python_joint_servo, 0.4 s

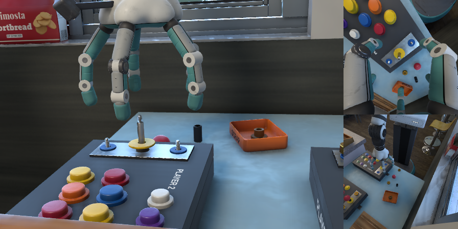R joints 0 38 107 0 35 -72, 575 5 929, 0 0 -100, 31 95 0, 135, tips 0 -75 147, 72 -24 147, 45 62 147, -44 61 147, -72 -23 147. Torso joints 765. Base. Camera 619 -515 1050, -2 96 -28, 100 1 -5
arm.servo_j([-0.007, 0.659, 1.863, 0.004, 0.617, -1.248])
arm.gripper.move(0.135)
arm.move_thumb(0.000, -0.075, 0.147)
arm.move_index(0.072, -0.024, 0.147)
arm.move_middle(0.045, 0.062, 0.147)
arm.move_ring(-0.044, 0.061, 0.147)
arm.move_little(-0.072, -0.023, 0.147)
torso.move(0.765)
base.move(0.000, 0.000, 0.000)

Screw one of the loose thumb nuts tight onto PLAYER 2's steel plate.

arm.servo_j([-0.066, 0.716, 1.748, -0.002, 0.677, -0.910])
arm.gripper.move(0.107)
arm.move_thumb(0.000, -0.065, 0.147)
arm.move_index(0.055, -0.018, 0.146)
arm.move_middle(0.035, 0.048, 0.146)
arm.move_ring(-0.034, 0.047, 0.146)
arm.move_little(-0.055, -0.018, 0.146)
